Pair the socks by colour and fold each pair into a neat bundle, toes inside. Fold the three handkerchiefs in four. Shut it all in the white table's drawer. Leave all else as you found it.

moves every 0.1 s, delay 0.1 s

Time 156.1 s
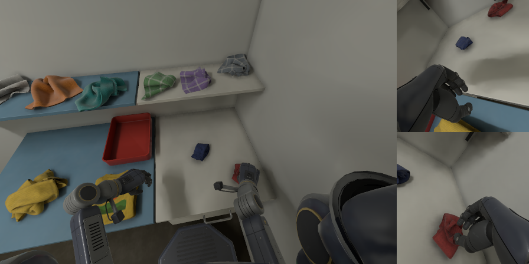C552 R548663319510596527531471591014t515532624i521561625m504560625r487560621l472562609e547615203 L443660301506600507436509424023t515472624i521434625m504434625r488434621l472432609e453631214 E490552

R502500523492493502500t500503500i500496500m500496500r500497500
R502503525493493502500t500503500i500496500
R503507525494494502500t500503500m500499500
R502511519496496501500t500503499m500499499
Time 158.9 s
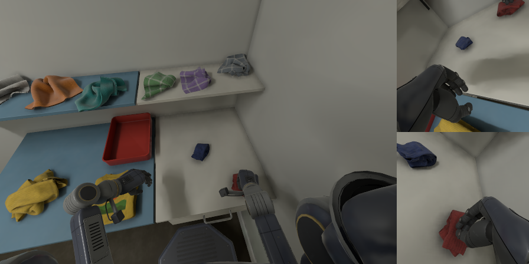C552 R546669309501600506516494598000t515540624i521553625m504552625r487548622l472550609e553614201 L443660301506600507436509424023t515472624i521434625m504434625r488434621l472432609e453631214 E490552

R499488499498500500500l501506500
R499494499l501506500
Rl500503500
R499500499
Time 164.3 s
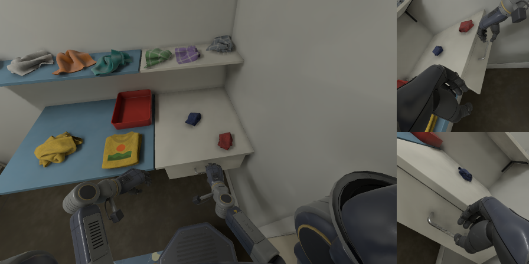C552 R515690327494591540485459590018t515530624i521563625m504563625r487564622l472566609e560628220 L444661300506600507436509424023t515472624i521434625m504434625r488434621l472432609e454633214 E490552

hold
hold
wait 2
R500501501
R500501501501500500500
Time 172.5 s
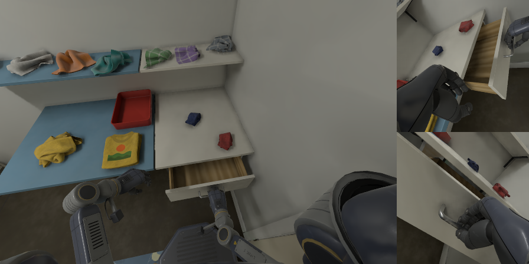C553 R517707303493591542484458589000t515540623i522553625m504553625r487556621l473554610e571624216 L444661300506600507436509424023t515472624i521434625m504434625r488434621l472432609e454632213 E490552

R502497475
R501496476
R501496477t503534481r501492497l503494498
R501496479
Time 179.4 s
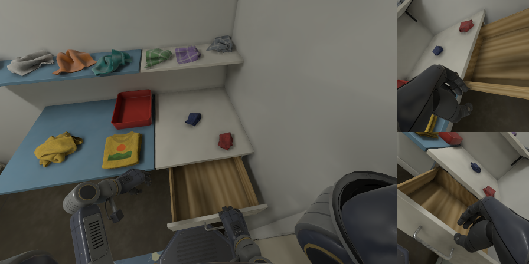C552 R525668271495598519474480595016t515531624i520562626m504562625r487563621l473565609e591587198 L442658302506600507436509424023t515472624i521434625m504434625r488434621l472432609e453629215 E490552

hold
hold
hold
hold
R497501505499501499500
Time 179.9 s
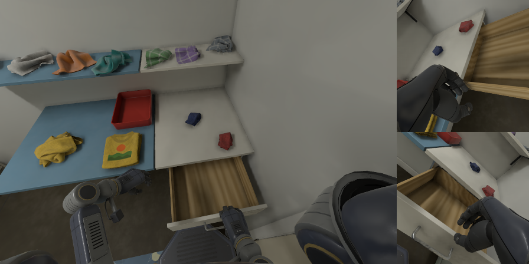C552 R525668272495598519475480595016t515531624i520562626m504562625r487563621l473565609e590586198 L442658302506600507436509424023t515472624i521434625m504434625r488434621l472432609e452629215 E490552

R495501511497503499500
R494500513496504499500
R493500513496503499500
R493500512496503499500
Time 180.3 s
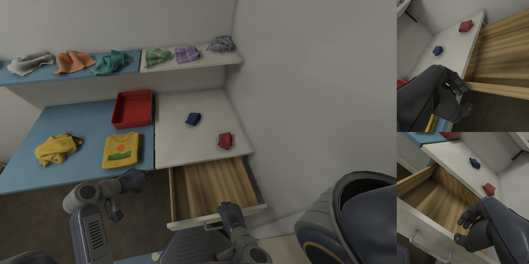C552 R525671275497599515479485597016t515531624i520562626m504562625r487563621l473565609e588594196 L444661301506600507436509424023t515472624i521434625m504434625r488434621l472432609e453633214 E490552

R494500511496503499500
R496500506e497506502
R498500502500501500500
hold
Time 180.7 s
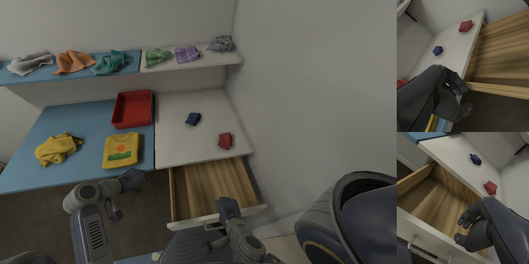C552 R523671278498599510482490598016t515531624i520562626m504562625r487563621l473565609e586601199 L444661300506600507436509424023t515472624i521434625m504434625r488434621l472432609e454633214 E490552

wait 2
R499501499
R498500502
R496498508499500500500
R495495516498500499500
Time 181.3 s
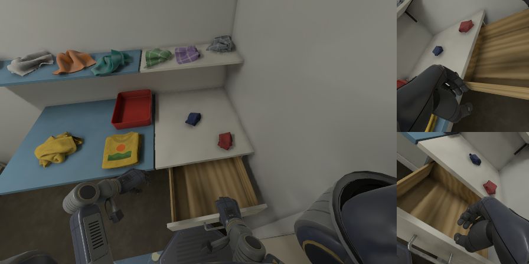C552 R523671279498599511483489598016t515531624i520562626m504562625r487563621l473565609e585601199 L444661300506600507436509424023t515472624i521434625m504434625r488434621l472432609e454633214 E490552

R495494522497500499500
R494493526497500499500
R492492528497500499500
R491492528497499500500
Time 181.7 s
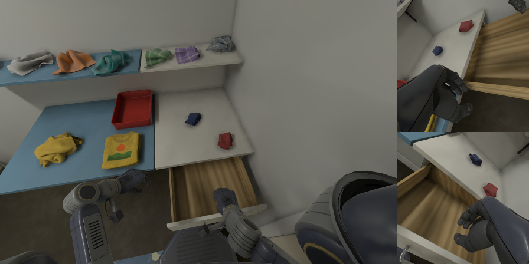C552 R521668288499600507483493598016t515531624i520562626m504562625r487563621l473565609e583610206 L444661300506600507436509424023t515472624i521434625m504434625r488434621l472432609e454633214 E490552

R492493527498498500500
R492493527498498499500
R492493528498497499500
R492493528499496499500
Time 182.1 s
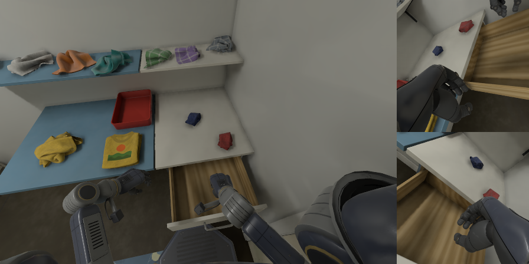C552 R519665299499600503481497598016t515531624i520562626m504562625r487563621l473565609e577621217 L444661300506600507436509424023t515472624i521434625m504434625r488434621l472432609e454633214 E490552

R492494526499497500500
R493494522499497500500
R495496517
R496498511500499500500
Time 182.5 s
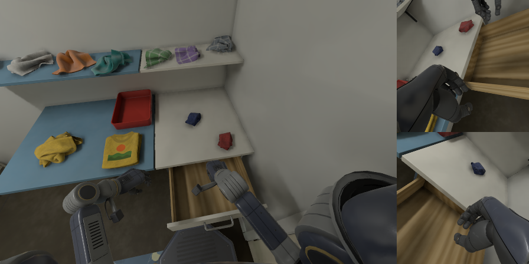C552 R515662312500600500475500597016t515531624i520562626m504562625r487563621l473565609e568629227 L444661300506600507436509424023t515472624i521434625m504434625r488434621l472432609e454633214 E490552

R498499504
hold
hold
hold
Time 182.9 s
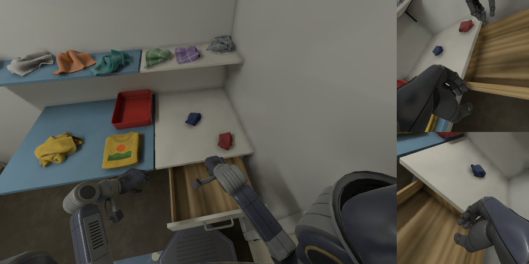C552 R515661315500600500474500597016t515531624i520562626m504562625r487563621l473565609e566630229 L444661300506600507436509424023t515472624i521434625m504434625r488434621l472432609e454633214 E490552

hold
hold
R498501499
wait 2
R499501499
hold
B501500500
B508500500
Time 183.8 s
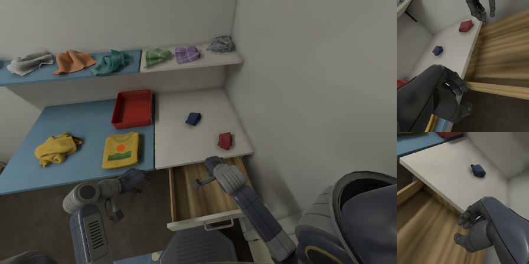C552 R515661315500600500474500597016t515531624i520562626m504562625r487563621l473565609e566630229 L444661300506600507436509424023t515472624i521434625m504434625r488434621l472432609e454633214 E490552

B520501500
B534501500
B544501500
B551502499
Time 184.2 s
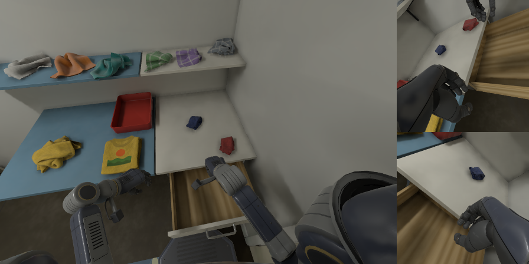C552 R516659321500600500474500597016t515531624i520562626m504562625r487563621l473565609e568628232 L445659306506600508436509424023t515472624i521434625m504434625r488434621l472432609e456631217 E490552

B552502499
B548501500
B540501500
B529501500
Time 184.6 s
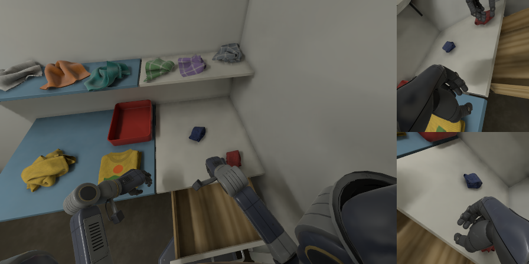C553 R515663320500600500475500597016t515531624i520562626m504562625r487563621l473565609e568632230 L445663306506600507435509424023t515472624i521434625m504434625r488434621l472432609e455634215 E490552

B515501500
hold
hold
hold
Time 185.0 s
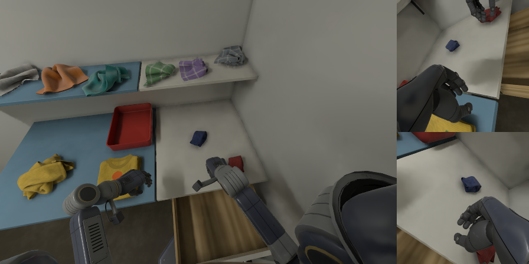C552 R517659316500600500473500596016t515531624i520562626m504562625r487563621l473565609e571627230 L447659301506600507437509423023t515472624i521434625m504434625r488434621l472432609e458629213 E490552

hold
hold
hold
hold
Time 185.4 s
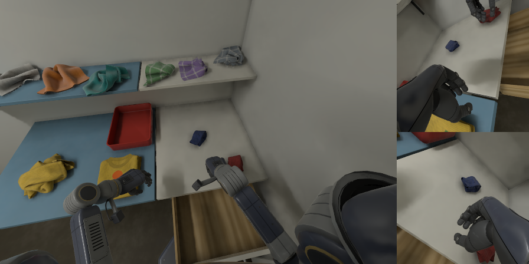C552 R513659316500600500474500597016t515531624i520562626m504562625r487563621l473565609e565628229 L442659301506600507436509424023t515472624i521434625m504434625r488434621l472432609e453630213 E490552

hold
hold
hold
R498500504500498500500t500492500i501508500m500508500r501508500l500508500
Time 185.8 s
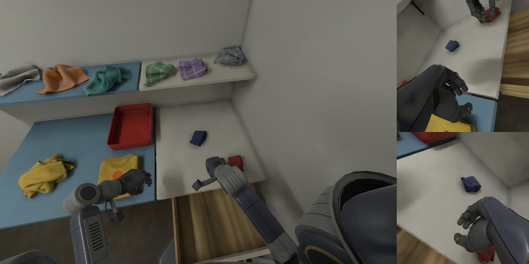C552 R513659316500600500474500597016t515531624i520562626m504562625r487563621l473565609e566628229 L443659301506600507436509424023t515472624i521434625m504434625r488434621l472432609e453630213 E490552

R497499510500495500500t500484500i501516500m500516500r501511500l499516500
R496499515500493500500t500477500i500523500m500518501r501518501l498523500
R496499518501492500500t500474500i500526500m500521501r500523501l499524497
R496500520501490500500t500474499i500523500m500527500r500523502l500521494
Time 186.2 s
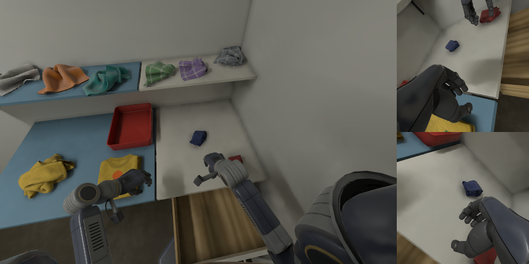C552 R513659320500600500468500595045t515517625i521577626m504576625r488574622l472581610e563629232 L443659301506600507436509424023t515472624i521434625m504434625r488434621l472432609e453630213 E490552

R495500522500489500500m500521499r500521499l501512495
R495499523500490500500i500508499l501506497
R495499523501490500500r500507498
R495499522501489500500
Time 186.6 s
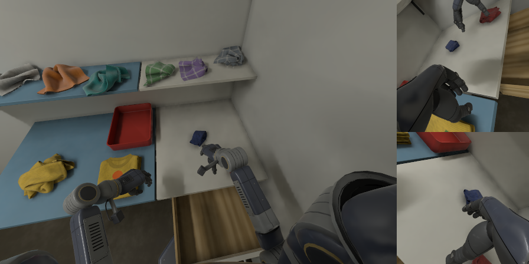C552 R511659330500600500453500588095t515492624i521601626m504602625r488601622l472601604e555632240 L443659301506600507436509424023t515472624i521434625m504434625r488434621l472432609e453630213 E490552

R495499522501489500500
R495500522501489500500
R496500523500489500500
R495499522500489500500
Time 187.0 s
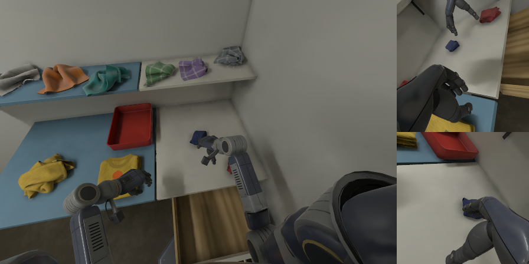C552 R509659341500600501439499579096t515491624i521603625m504603625r488603621l472602604e547633251 L443659301506600507436509424023t515472624i521434625m504434625r488434621l472432609e453630213 E490552

R495499522501490500500
R495500522501490500500
R495500522501489500500
R495499522501490500500
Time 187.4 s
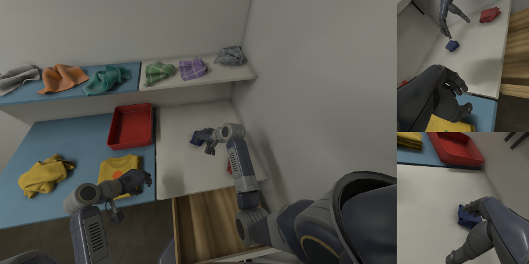C552 R507659351499600501427499568096t515491624i521603625m504603625r488603621l472602604e540632263 L443659301506600507436509424023t515472624i521434625m504434625r488434621l472432609e453630213 E490552

R495500523500491500500
R493502523500491500500
R492504524501491500500
R491506524501492500500
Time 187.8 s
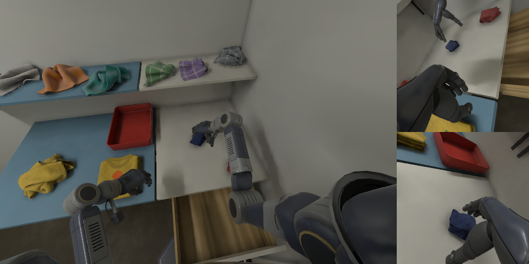C552 R504660363499600501416499555096t515491624i521603625m504603625r488603621l472602604e536628275 L443659301506600507436509424023t515472624i521434625m504434625r488434621l472432609e453630213 E490552

R491507524500492500500
R492509521500491500500
R493510518501492500500
R495510513501494500500
